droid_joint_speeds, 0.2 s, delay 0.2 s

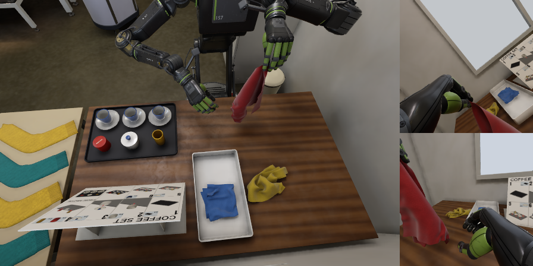R joints 40 57 -46 118 55 -37 64, 500 -117 180, 12 72 -68, 98 3 21, 31, tips 15 24 124, 21 70 125, 4 70 125, -13 71 122, -28 73 109. L joints 95 30 -71 122 34 -92 74, 511 39 374, 55 -8 -83, -82 12 -55, 0, tips 13 -44 125, 22 -51 126, 5 -51 127, -13 -47 122, -27 -49 110. Torso joints 390. Base. Camera 943 -223 802, -44 5 -90, 9 100 1

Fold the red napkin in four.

[0.00, 0.00, 0.00, 0.00, 0.00, 0.00, 0.00, 0.68, 0.000, 0.000, 0.000, 0.000, 0.000, 0.000, 0.000, 0.000, 0.000, 0.000, 0.000, 0.000, 0.000, 0.000, 0.000, 0.00, 0.00, 0.00, 0.00, 0.00, 0.00, 0.00, 1.00, 0.000, 0.000, 0.000, 0.000, 0.000, 0.000, 0.000, 0.000, 0.000, 0.000, 0.000, 0.000, 0.000, 0.000, 0.000, 0.000, 0.000, 0.000, 0.00]
